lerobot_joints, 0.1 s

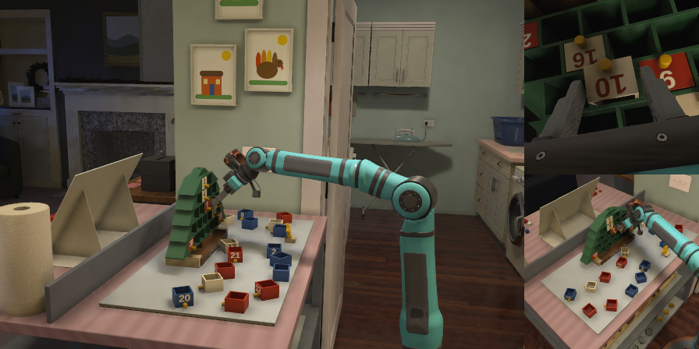R joints 10 0 87 16 50 -23, 805 -88 188, 70 8 -71, -12 99 0, 58. Base. Camera 71 1576 638, 31 -93 -19, -95 -32 2
{"j1.pos": 10.3, "j2.pos": 0.3, "j3.pos": 87.5, "j4.pos": 15.9, "j5.pos": 49.6, "j6.pos": -22.8, "grip.pos": 53, "forward.pos": 0.0, "left.pos": 0.0, "turn_left.pos": 0.0}

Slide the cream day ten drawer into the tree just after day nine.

{"j1.pos": 10.8, "j2.pos": -1.4, "j3.pos": 89.4, "j4.pos": 16.3, "j5.pos": 49.4, "j6.pos": -23.5, "grip.pos": 59, "forward.pos": 0.0, "left.pos": 0.2, "turn_left.pos": 0.0}
